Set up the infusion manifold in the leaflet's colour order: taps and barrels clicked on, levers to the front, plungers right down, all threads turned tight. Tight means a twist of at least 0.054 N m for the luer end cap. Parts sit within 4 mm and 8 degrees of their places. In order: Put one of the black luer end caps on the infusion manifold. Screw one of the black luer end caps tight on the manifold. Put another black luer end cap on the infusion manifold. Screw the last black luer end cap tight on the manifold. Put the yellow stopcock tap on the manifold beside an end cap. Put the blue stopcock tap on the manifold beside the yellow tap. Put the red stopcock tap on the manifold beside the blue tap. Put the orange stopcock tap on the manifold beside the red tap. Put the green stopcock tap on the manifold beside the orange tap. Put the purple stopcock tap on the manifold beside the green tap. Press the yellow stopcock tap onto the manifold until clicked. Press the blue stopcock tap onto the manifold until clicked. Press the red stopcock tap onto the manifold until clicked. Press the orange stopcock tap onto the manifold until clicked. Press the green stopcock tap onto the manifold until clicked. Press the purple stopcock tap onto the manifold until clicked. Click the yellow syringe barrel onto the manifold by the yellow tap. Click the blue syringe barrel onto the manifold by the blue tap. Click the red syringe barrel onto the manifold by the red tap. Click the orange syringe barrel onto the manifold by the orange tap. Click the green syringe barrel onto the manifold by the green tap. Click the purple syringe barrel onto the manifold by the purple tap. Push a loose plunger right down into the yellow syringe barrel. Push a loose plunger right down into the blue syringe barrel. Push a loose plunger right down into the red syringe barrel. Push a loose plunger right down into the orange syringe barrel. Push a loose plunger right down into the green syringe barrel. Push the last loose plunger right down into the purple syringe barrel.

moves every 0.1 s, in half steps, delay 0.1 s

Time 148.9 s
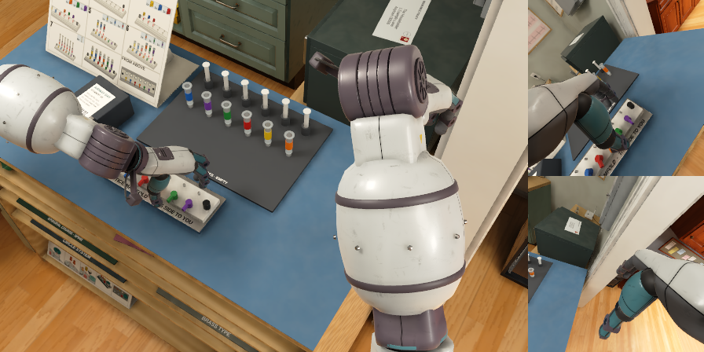C555 R549673383500600501577499564119t521486652i530630654m506630655e536695280 L447770428496600508414500449090t521497653i534386655m509387655e321687451

L493492504499538509500t500511499i500489500m500489500
Re502500499 L495492504499538511500t500509499i500491499m500491500e490486495
L495494504499538511500e499486496
Re501504502 L495494506497536511500
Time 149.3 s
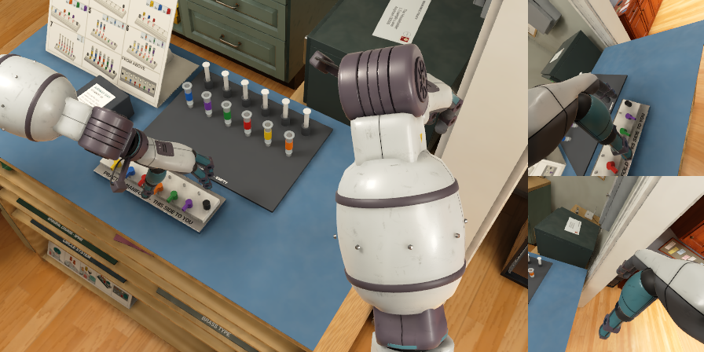C555 R549673383500600501577499564119t521486652i530630654m506630655e536695280 L446769429491599509404494474119t521511653i534372654m509373655e318686450

L495494506497536511500
Re501502502 L493500504497538511500e506488500
L495496506497538511500e511486501
L495496506497538511500
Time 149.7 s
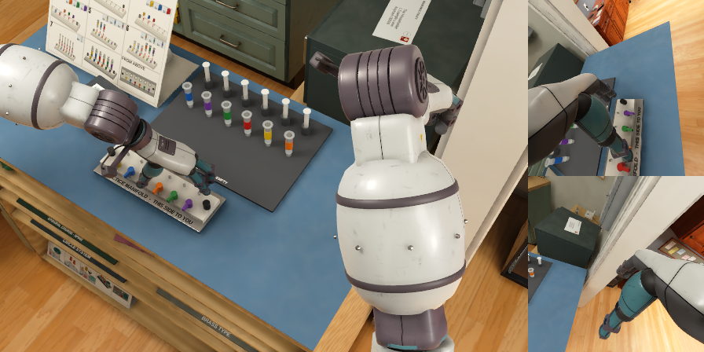C555 R549673383500600501577499564119t521486652i530630654m506630655e536695280 L444768430486598511401486500119t521513652i534370654m509370655e318684450

L495498504495538512500
L493500504495536512500
L495500506495536512500e520488504
L495502504495536512500
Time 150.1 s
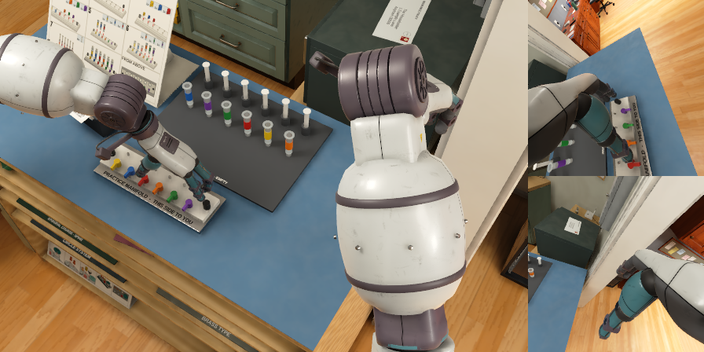C555 R549673383500600501577499564119t521486652i530630654m506630655e536695280 L443767431482597513406479526119t521514652i534370654m509370655e321682450

L495502504495532512500
L497502505495526510500
L499508503496518508500
L499512503499510504500
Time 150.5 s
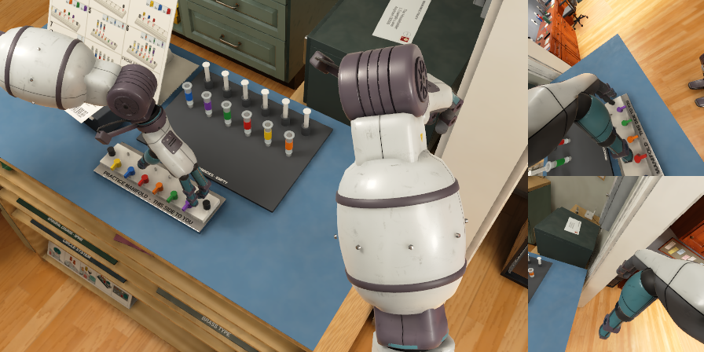C555 R549673383500600501577499564119t521486652i530630654m506630655e536695280 L442767432478596515416473548119t521514652i534370654m509370655e325681451

L498514501501504502500
L498512501
L500510500
hold
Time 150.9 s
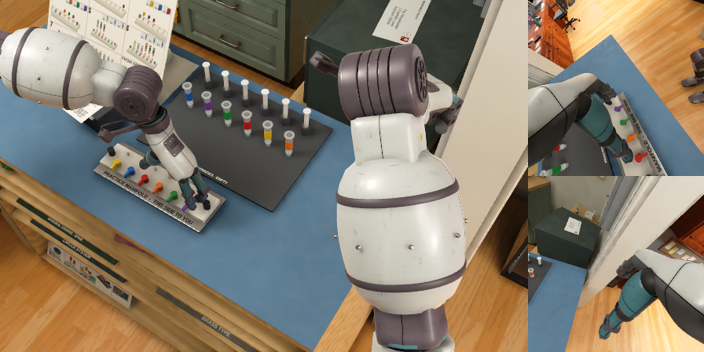C555 R549673383500600501577499564119t521486652i530630654m506630655e536695280 L442770432477596515419472552119t521514652i534370654m509370655e327682452

L500502500
hold
hold
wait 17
L500490500
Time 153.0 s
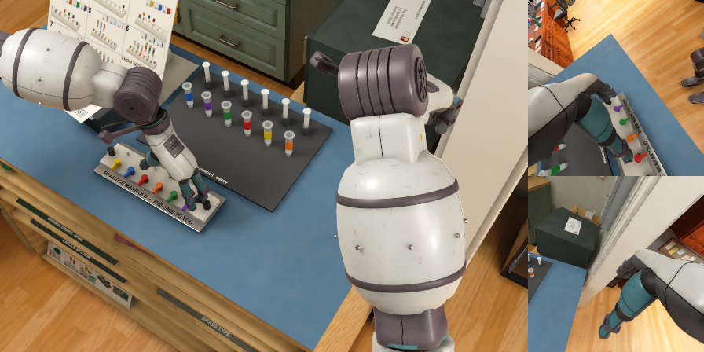C555 R549673383500600501577499564119t521486652i530630654m506630655e536695280 L442771432477596515419472552119t521514652i534370654m509370655e327682452

L496480501
L485466511
L467462521e455494489
L443464537e434502483
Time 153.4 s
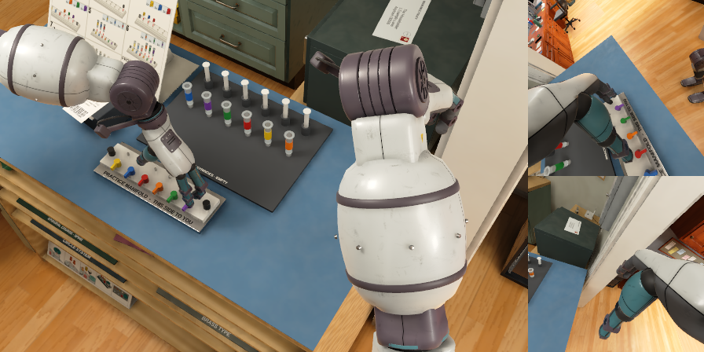C555 R549673383500600501577499564119t521486652i530630654m506630655e536695280 L440766434477596515419472552119t521514652i534370654m509370655e325682451

L423472550
L413486557
L411496558
L411506558
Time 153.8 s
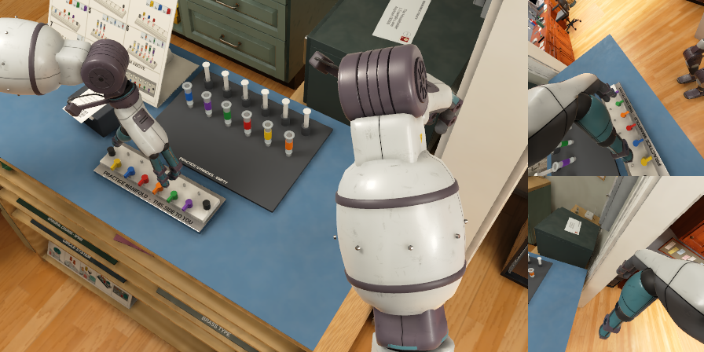C555 R549673383500600501577499564119t521486652i530630654m506630655e536695280 L424761443477596515419473552119t521514652i534370654m509370655e310685447

L415512556
L425522549
L441528538
L463532522
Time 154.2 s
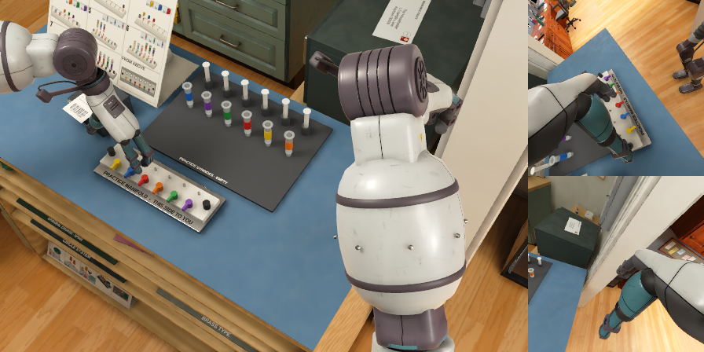C555 R549673383500600501577499564119t521486652i530630654m506630655e536695280 L408764454477596515419473552119t521514652i534370654m509370655e294693441

L483530512
L497524503
L501516502500500500500
L500510500
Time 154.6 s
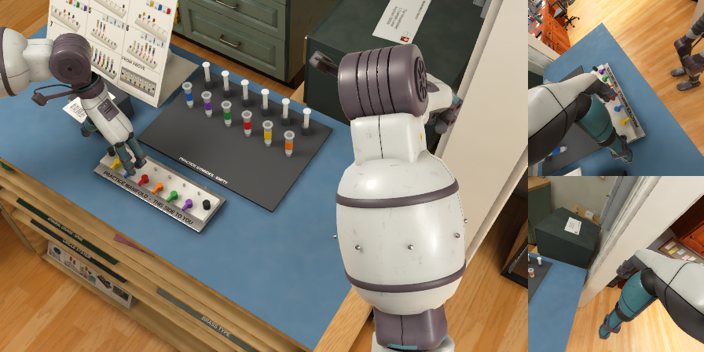C555 R549673383500600501577499564119t521486652i530630654m506630655e536695280 L405770456477596515419472552119t521514652i534370654m509370655e291696439

L500506500
hold
hold
hold
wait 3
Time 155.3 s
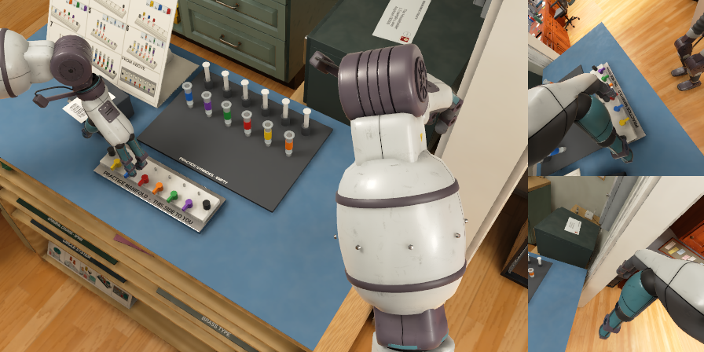C555 R549673383500600501577499564119t521486652i530630654m506630655e536695280 L405771456477596515419473552119t521514652i534370654m509370655e291696439

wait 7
L493500504
L482500510500498500500
L466504519500494500500
L453508525500492500500
L446512528500490500500
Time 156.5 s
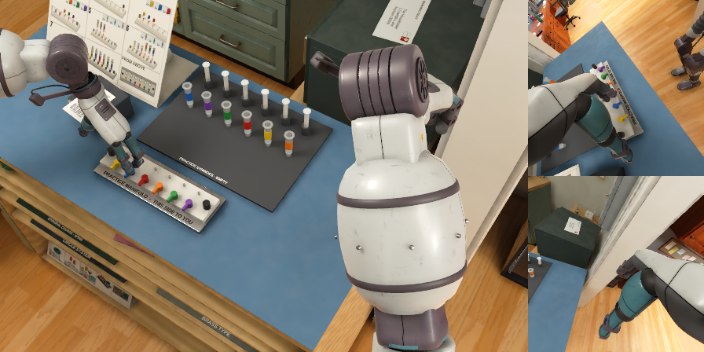C555 R549673383500600501577499564119t521486652i530630654m506630655e536695280 L401771458477596515418473550119t521514652i534370654m509370655e288698438

L448512527500492500500
L460512521501494502500
L473508515501496502500
L484506509500496500500
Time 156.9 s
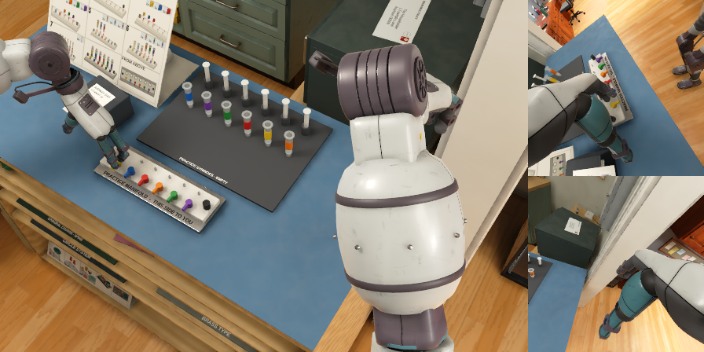C555 R549673383500600501577499564119t521486652i530630654m506630655e536695280 L391773463476596513415473546119t521514652i534370654m509370655e281701433

L490506507
L493506504
L494506502
L498508501
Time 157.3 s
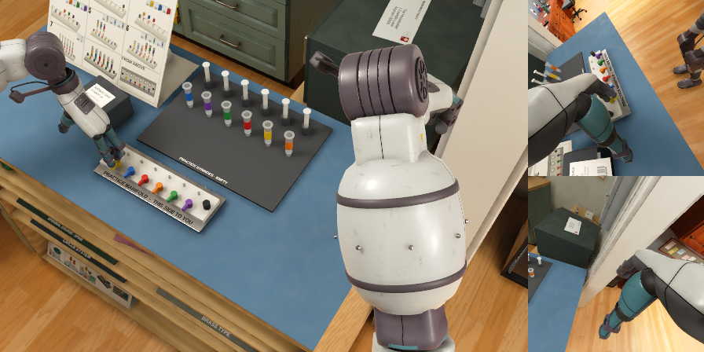C555 R549673383500600501577499564119t521486652i530630654m506630655e536695280 L389775464476596512415473544119t521514652i534370654m509370655e279702432

L500510500
L503510501501504502500
L501508504501508502500
L502508508501512502500m500498500
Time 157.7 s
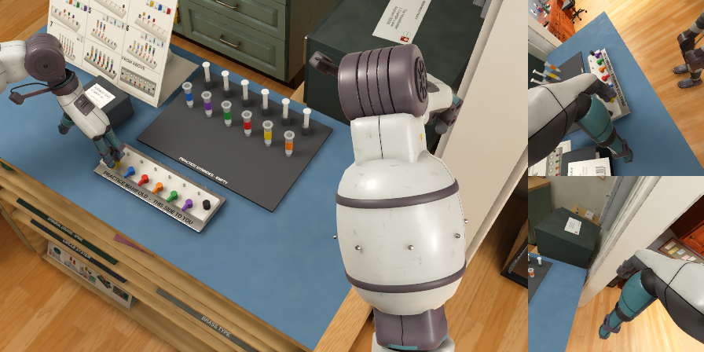C555 R549673383500600501577499564119t521486652i530630654m506630655e536695280 L389776464476596513415473545119t521514652i534370654m509371655e279702432

L501510510501516502500m500497500
L501518508
L498526507499506504500m500496500
L495536504m499495500
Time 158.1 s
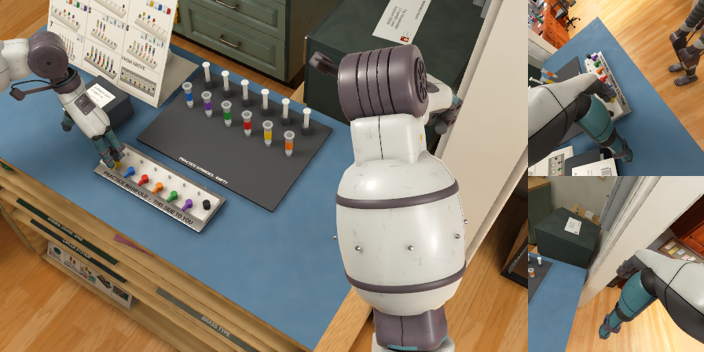C555 R549673383500600501577499564119t521486652i530630654m506630655e536695280 L389776466479597515419474552119t521513652i534370654m510372654e280702433

L493546504
L491550505m499493501
L490554507504500511500m499491502
L490554507m498489503
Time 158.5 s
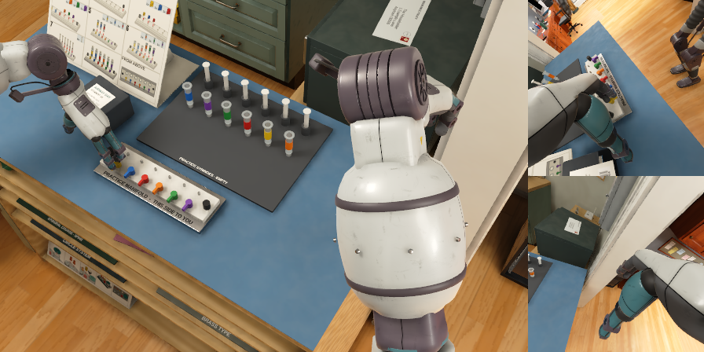C555 R549673382500600501577499564119t521486652i530630654m506630655e536695280 L390778466483598513418479554119t521513652i534370654m510375652e280702432

Lm498488503
Lm498487503
Lm498486503
Lm498484503
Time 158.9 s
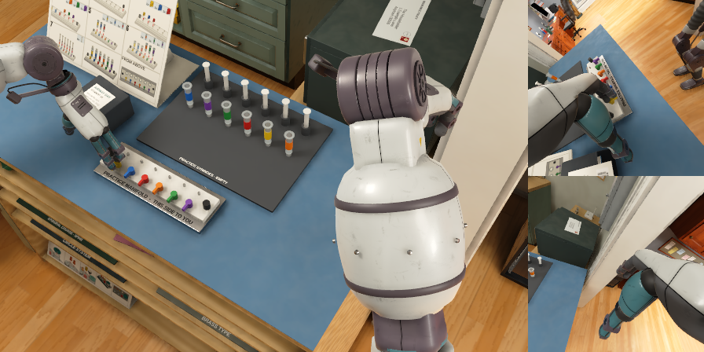C555 R549673382500600501577499564119t521486652i530630654m506630655e536695280 L390778466487598512418482554119t521513652i534371654m510375652e279703431

Lm498483503
hold
Lm497483502
Lm497482501
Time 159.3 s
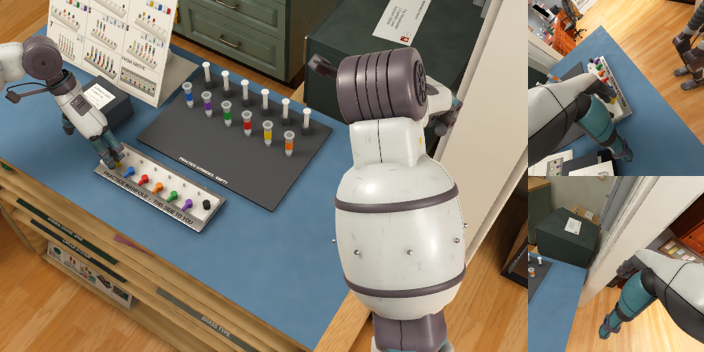C555 R549673382500600501577499564119t521486652i530630654m506630655e536695280 L390778466488598512418483554119t521513652i534370654m510375654e278703431

hold
Lm497481500
hold
Lm496480499
Lm496479499
L494552506
L494548506m496479499
L495538506m496479499
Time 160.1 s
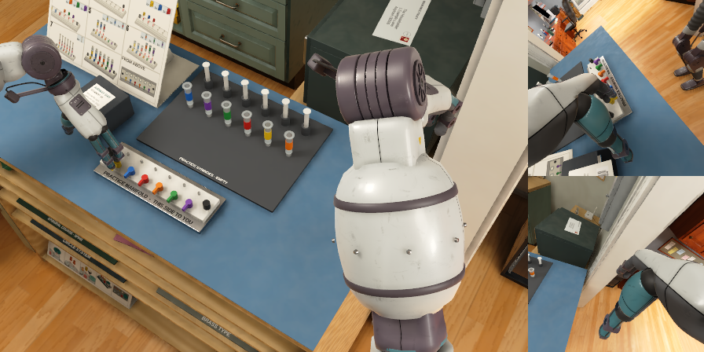C555 R549673382500600501577499564119t521486652i530630654m506630655e536695280 L389778466488599512418483554119t521513652i534370654m509374654e278703431

L495526506m496479499
L497510505
L501498502m496480497
L510488497
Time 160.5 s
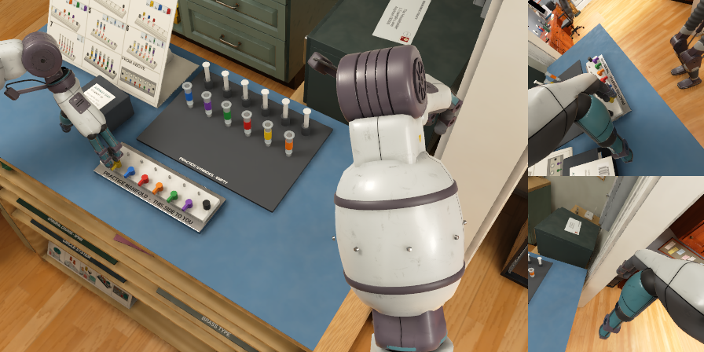C555 R549673383500600501577499564119t521486652i530630654m506630655e536695280 L388776466484598513418479554119t521513652i534370654m508367656e278703431

L522484489m499490497
L535484478m503510501
L540494473501498504500m504516502
L534502476m503515502
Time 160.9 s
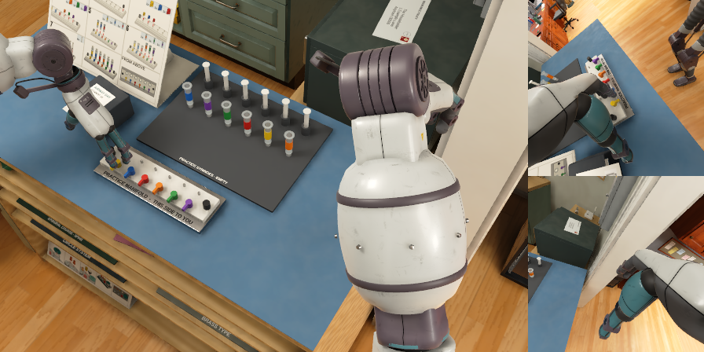C555 R549673383500600501577499564119t521486652i530630654m506630655e536694280 L393774464478596515420473553119t521514652i534370654m507358653e282701434

L526504483501498502500
L517506488m500503500
L510506493
L505506496
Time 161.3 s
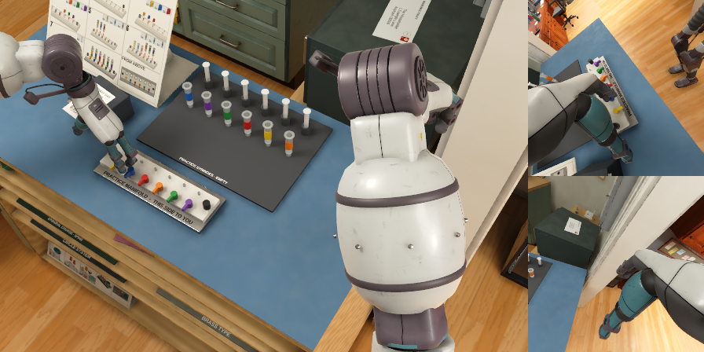C555 R549673383500600501577499564119t521486652i530630654m506630655e536694280 L398774461476596515419472552119t521513652i534370654m509370655e286700437

L501506497
L500512500
L500518500
L498524501
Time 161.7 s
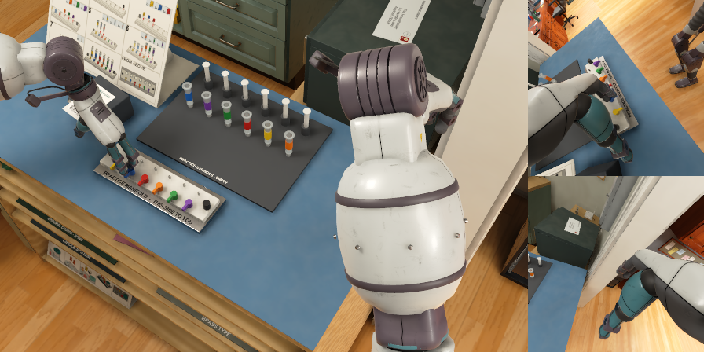C555 R549673383500600501577499564119t521486652i530630654m506630655e536694280 L398775460477596515419472552119t521513652i534370654m509370654e287700437

L496532501
L492540502m500497501
L491548505m500495501
L489554506m500493502
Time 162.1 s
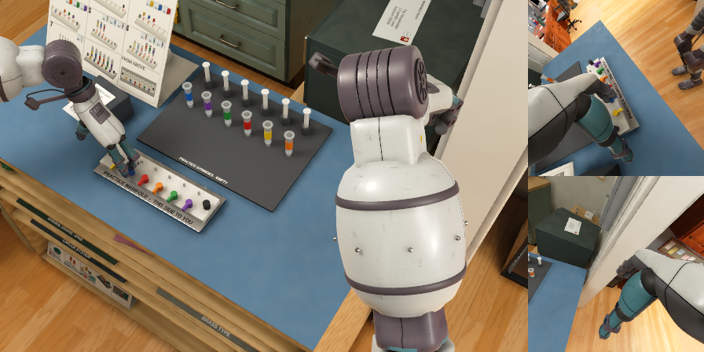C555 R549673382500600501577499564119t521486652i530630654m506630655e536694280 L399777460481597514418476552119t521513652i534371654m509375653e286700436

L490556507m500491502
Lm499490503
Li500498499m499488503
Lm499487503
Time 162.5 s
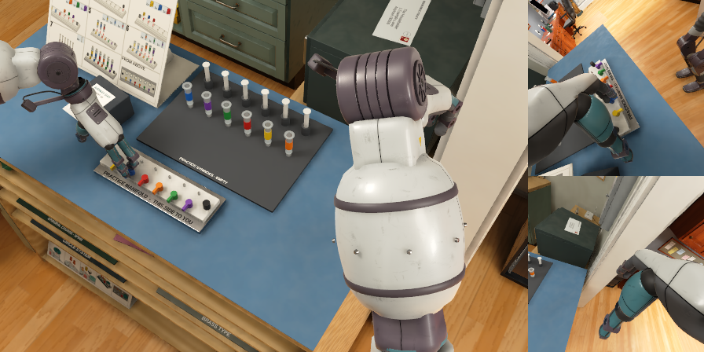C555 R549673382500600501577499564119t521486652i530630654m506630655e536695280 L399778460486598512417481553119t521513652i534372654m510376652e284701435

Li500497499m499485503
Lm498484503
L491550505m498482502
hold
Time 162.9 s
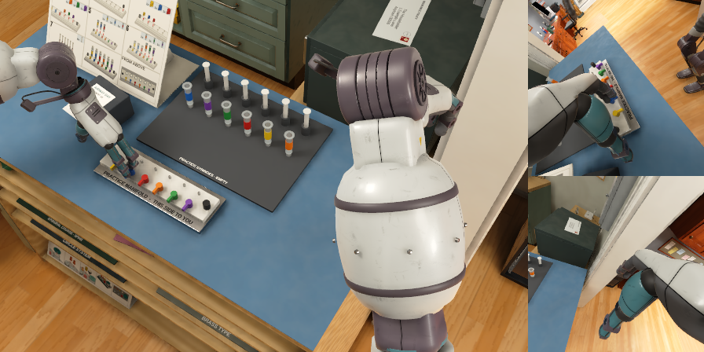C555 R549673382500600501577499564119t521486652i530630654m506630655e536695280 L399778460487598512417482553119t521513652i534369653m510376654e284701435

Li500501500
Lm497481501
hold
hold
Lm497480500
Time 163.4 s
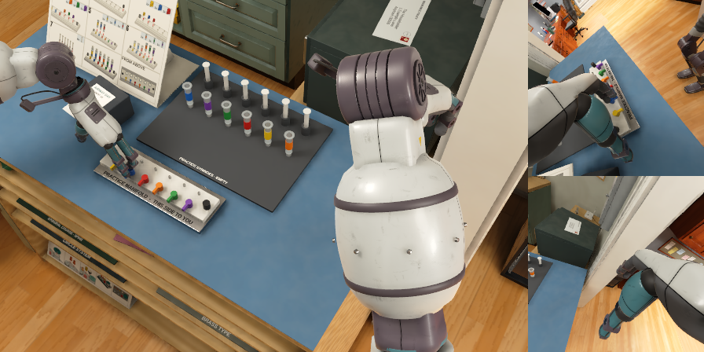C555 R549673382500600501577499564119t521486652i530630654m506630655e536695280 L398778460487598512417483553119t521513652i534370653m510376654e283701435

Li500500501m497479500
Lm497479499
L493550504m497478499
L493542504m496478499
L495532504
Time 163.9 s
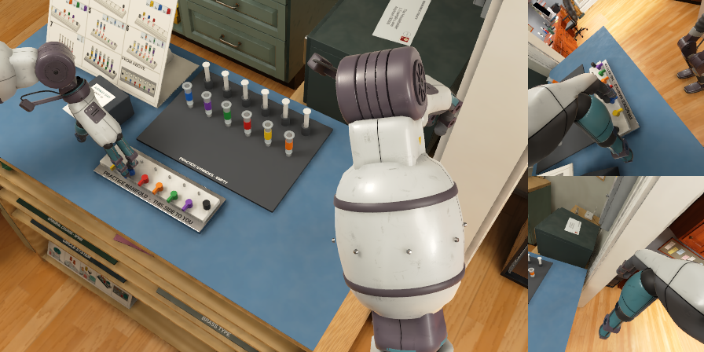C555 R549673382501600501577499564119t521486652i530630654m506630655e536695280 L398778460487598512417483553119t521513652i534371654m509374654e283701435

L497516505m497479499
L499502503m497480498
L506492498
L514484491505498515500m498486496
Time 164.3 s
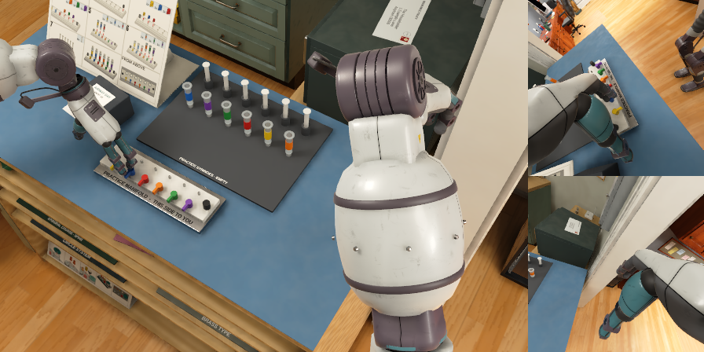C555 R549673383500600501577499564119t521486652i530630654m506630655e536695280 L397776461483598512418479553119t521513652i534371654m508366656e284701435

L529484480m501503500
L538490473504496505500m503514501
L537500471m503515502
L529504478501496502500m502510501
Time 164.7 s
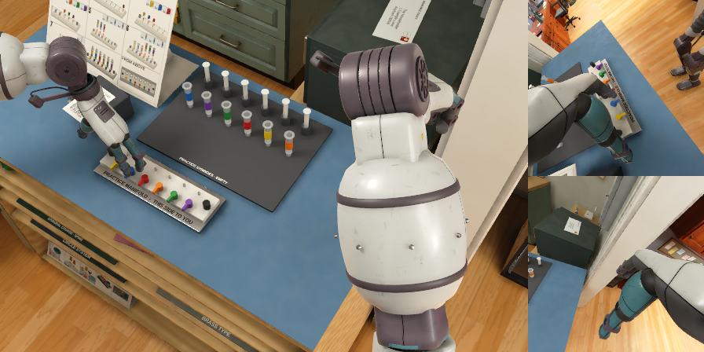C555 R549673383500600501577499564119t521486652i530630654m506630655e536694280 L402773457477596514418473551119t521514652i534371654m507359654e289699438

L521506487m500505500
L512506492m500502500
L506506494
L503506497
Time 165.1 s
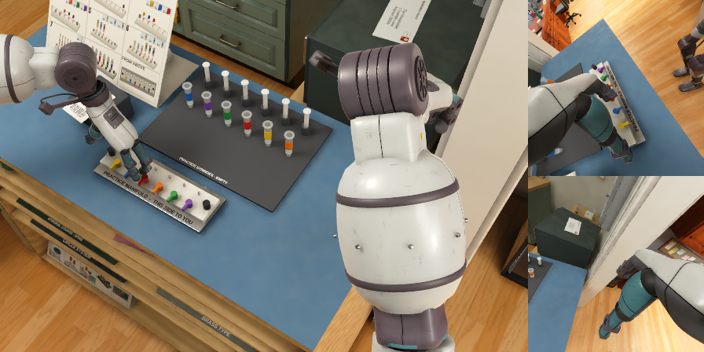C555 R549673383500600501577499564119t521486652i530630654m506630655e536694280 L407774454476596514418472549119t521513652i534371654m509370654e292698440

L502510499
L500516500
L498522501
L496528501
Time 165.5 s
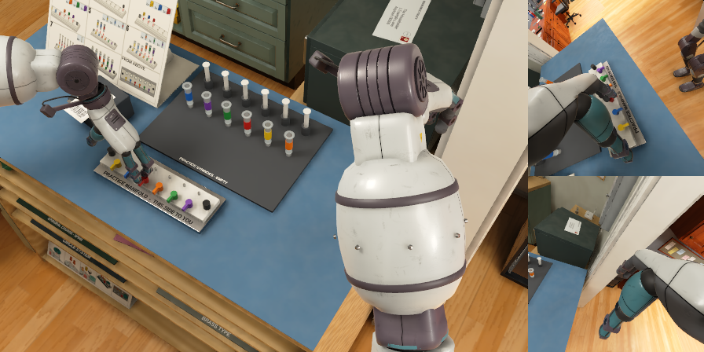C555 R549673383500600501577499564119t521486652i530630654m506630655e536694280 L407775454476596514418472549119t521513652i534371654m509370654e293699440

L492538502
L491546505m500497501
L489552506m500495502
L487556506m500493502
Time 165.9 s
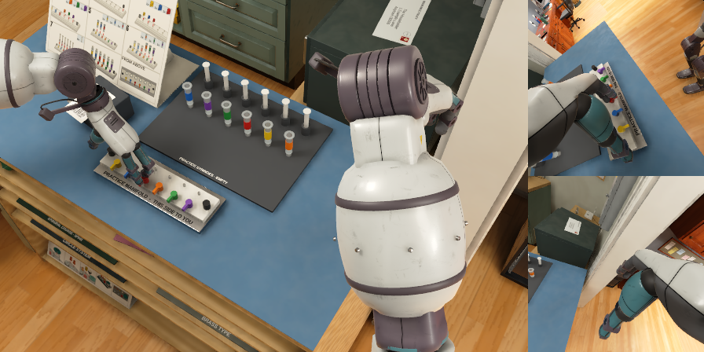C555 R549673382500600501577499564119t521486652i530630654m506630655e536694280 L408777453481597513416477550119t521513652i534372654m509374653e291699440

L487554506m499492503
Li500497499m499490503
L490550507
L490550507505500522500i500496499m499488504
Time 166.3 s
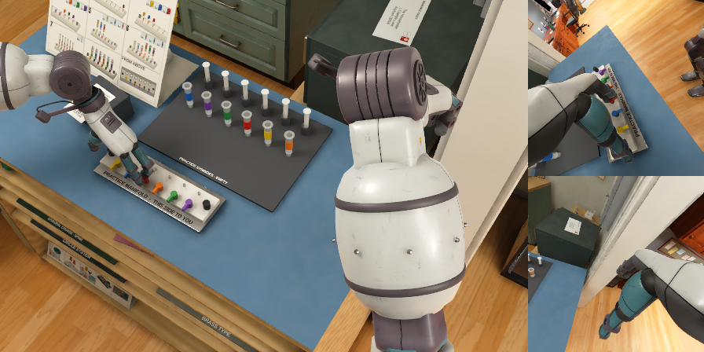C555 R549673382500600501577499564119t521486652i530630654m506630655e536695280 L407778453485598512415481550119t521513652i534372654m509375652e289700438

Lm499487504
hold
Lm498485502
Li500499500
